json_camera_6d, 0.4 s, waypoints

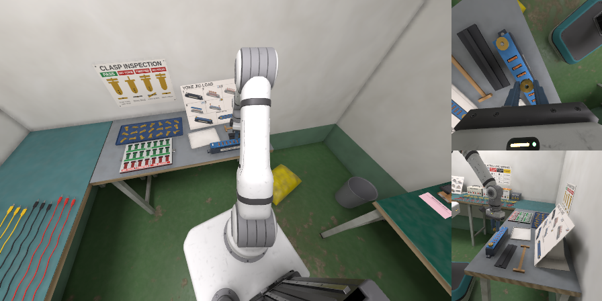R 68 -91 912, 0 64 77, -16 76 -63, 27. Camera 766, 0 -64 -77
{"arm": {"position": [0.068, -0.091, 0.912], "rotation": [0.987, 0.126, -0.099, -0.160, 0.757, -0.633], "gripper": 0.027}}

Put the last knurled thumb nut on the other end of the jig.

{"arm": {"position": [0.006, -0.086, 0.904], "rotation": [0.829, -0.425, 0.363, 0.559, 0.637, -0.531], "gripper": 0.021}}
